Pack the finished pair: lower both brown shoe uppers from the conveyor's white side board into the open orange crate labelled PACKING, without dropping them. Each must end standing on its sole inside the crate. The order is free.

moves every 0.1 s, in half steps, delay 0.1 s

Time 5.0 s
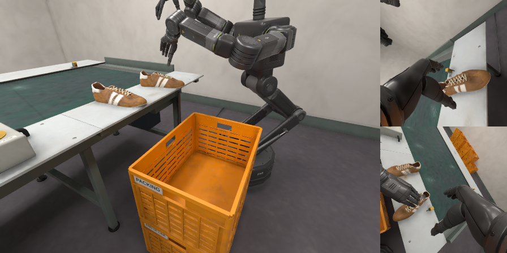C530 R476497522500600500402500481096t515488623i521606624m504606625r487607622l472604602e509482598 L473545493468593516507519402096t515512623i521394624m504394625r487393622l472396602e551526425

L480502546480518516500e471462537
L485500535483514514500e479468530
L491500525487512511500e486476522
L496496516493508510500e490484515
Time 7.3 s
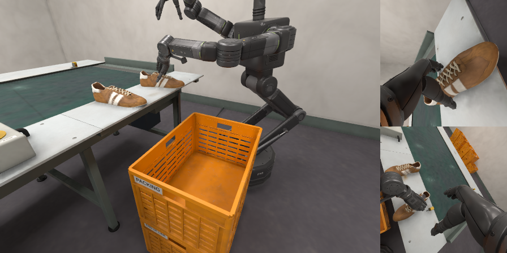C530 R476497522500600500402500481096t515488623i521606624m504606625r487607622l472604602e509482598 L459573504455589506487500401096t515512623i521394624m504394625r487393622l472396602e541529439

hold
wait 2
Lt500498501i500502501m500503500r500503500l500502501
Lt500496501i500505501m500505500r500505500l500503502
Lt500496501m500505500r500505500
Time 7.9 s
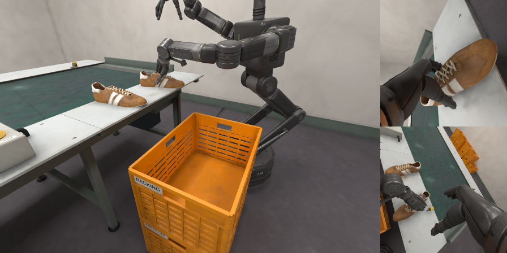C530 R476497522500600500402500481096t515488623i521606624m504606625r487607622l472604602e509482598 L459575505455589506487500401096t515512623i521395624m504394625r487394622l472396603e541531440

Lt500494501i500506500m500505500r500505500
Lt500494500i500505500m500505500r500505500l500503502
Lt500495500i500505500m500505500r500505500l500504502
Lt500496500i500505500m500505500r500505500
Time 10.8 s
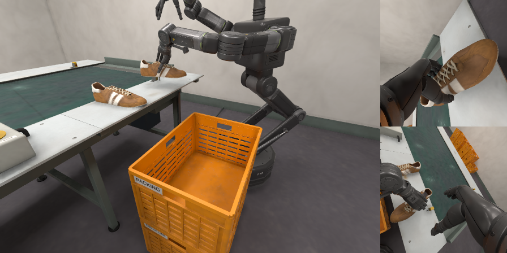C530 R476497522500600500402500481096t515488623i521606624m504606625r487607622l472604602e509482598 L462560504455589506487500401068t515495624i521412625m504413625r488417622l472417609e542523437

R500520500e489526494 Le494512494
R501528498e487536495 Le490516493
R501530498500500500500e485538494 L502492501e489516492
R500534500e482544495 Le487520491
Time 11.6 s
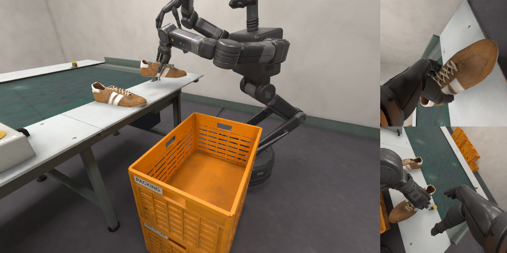C530 R475511522501600500402501481096t515488623i521606624m504606625r487607622l472604602e503497597 L462559504455589506487500401068t516495624i521412625m504413625r488417622l472417609e538530433

R504538500500500500500e479552493 Le482530491
R504534500e480546494 L503496499e483526493
R506528501e482542495 L502498501e485524494
R506522501e485534494 Le488520498
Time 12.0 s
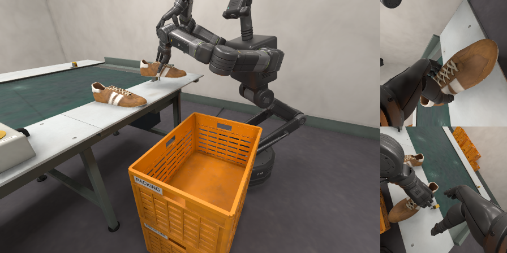C530 R475519522501600500402501481096t515488623i521606624m504606625r487607622l472604602e499507596 L461559504455589506487500401068t516495624i521412625m504413625r488417622l472417609e535535431

R506516501e489526494 Le489518499
R506506501e493516496 L503498499
R506502501499500502500e496508498
Re498504499
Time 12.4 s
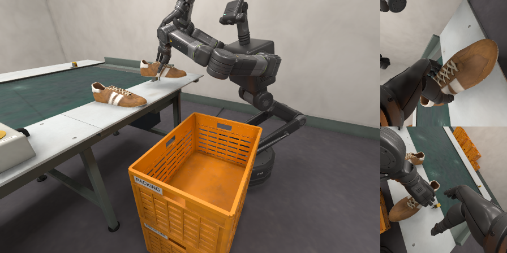C530 R475522522501600500402501481096t515488623i521606624m504606625r487607622l472604602e497512596 L462560504455589506487500401068t516495624i521412625m504413625r488417622l472417609e533538430

R502498501 L502498501t499475498m500507500
hold
hold
R503500499
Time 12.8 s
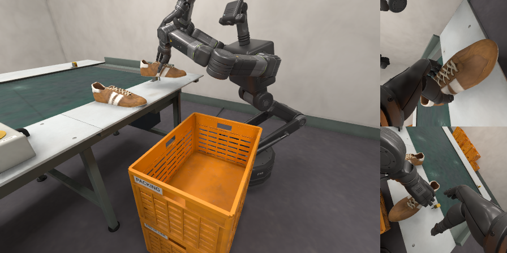C530 R476522522500600500402500482096t515488623i521606624m504606625r487607622l472604602e497512596 L461559504455589506487500401068t515495624i521412625m504413626r488416622l472417609e532539430

L503500499
hold
L509498491500496500500
L519498476500488500500
L532496456502478501500
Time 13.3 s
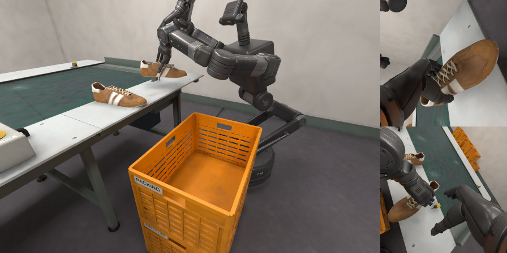C530 R476522522500600500402500482096t515488623i521606624m504606625r487607622l472604602e497512596 L462560503455589505489500401068t515495624i521412625m504413626r488416622l472417609e533539430

L543494439502470501500e553492438
L552494428500464500500e565486433
L556494421500462500500e571486434
L556498421501460498500
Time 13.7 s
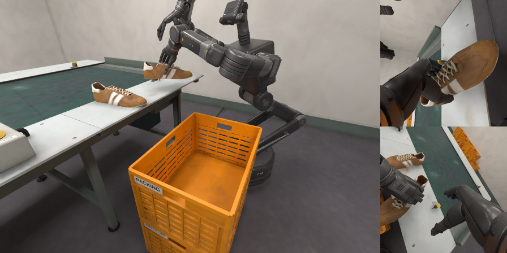C530 R476522522500600500402500481096t515488623i521606624m504606625r487607622l472604602e497512596 L471559490454589495511500401068t515495624i521412625m504413626r488416622l472417609e543537418

L557496419501458498500t501475498i499514499
L556496421498458499500
L556498421498460499500
L556502421498460499500e581498459
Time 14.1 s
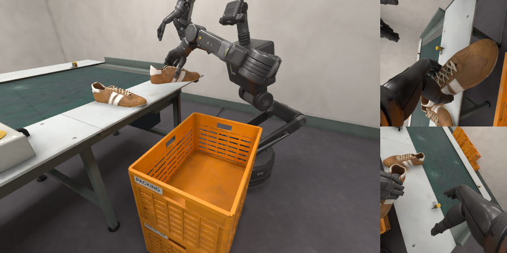C530 R476522522500600500402500482096t515488623i521606624m504606625r487607622l472604602e497512596 L482559473458589482539500408068t515495624i521412625m504413626r487416622l472417609e559536406

L557506419501460498500
L554510420501460498500
L553518422500458500500
L551522421498458499500
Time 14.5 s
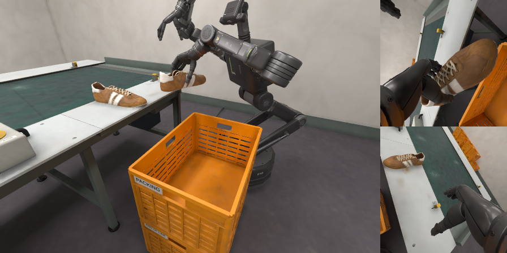C530 R476522522500600500402500482096t515488623i521606624m504606625r487607622l472604602e497512596 L494561456465589472563501423068t515495624i520412625m504413626r487416622l472417609e576537398

L550526422498458499500
L547530423498458499500
L547538425500460500500
L543546428501460498500
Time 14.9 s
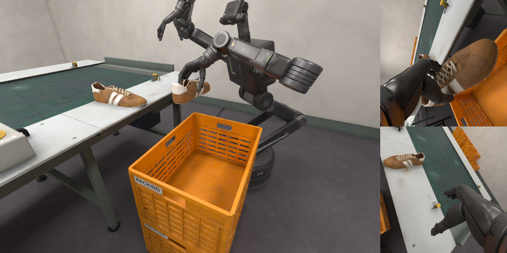C530 R476522522500600500402500482096t515488623i521606624m504606625r487607622l472604602e497512596 L504567439475589462583500445068t515495624i520412625m504413626r487416622l472417609e591541394

L541554431501458498500
L536560436498458499500
L535564439498460499500
L530570443498460499500
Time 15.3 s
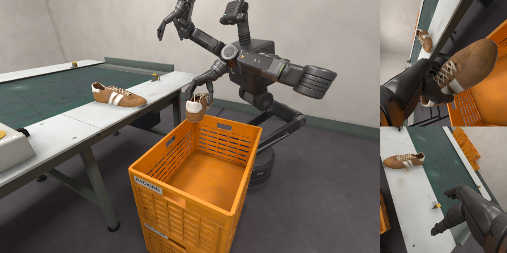C530 R476522522500600500402500482096t515488623i521606624m504606625r487607622l472604602e497512596 L512579424487589457596500471068t515495624i520412625m504413626r487416622l472417609e604546393

L525578448498458499500
L522582455500458500500
L517584459500460500500
L513588464500460500500e480510499
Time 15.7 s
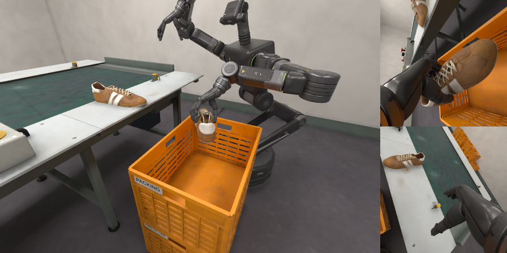C530 R476522522500600500402500482096t515488623i521606624m504606625r487607622l472604602e497512596 L517596414500589455600500500068t515495624i520412625m504413626r487416622l472417609e609549394

L509592471498460499500
R501498503 L504592475497460501500
L504596480500458500500
L500596482500458500500
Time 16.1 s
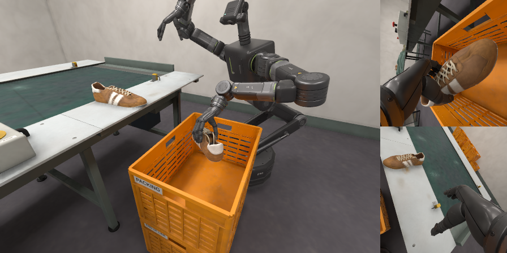C530 R476522522500600500402500482096t515488623i521606624m504606625r487607622l472604602e497512596 L519615407513589457596500528068t515495624i520412625m504413626r487416622l472417609e603552393

L499594486500460500500e434532506
L497596489500460500500e429536510
L494596490499458502500e426542515
L492598494499460502500
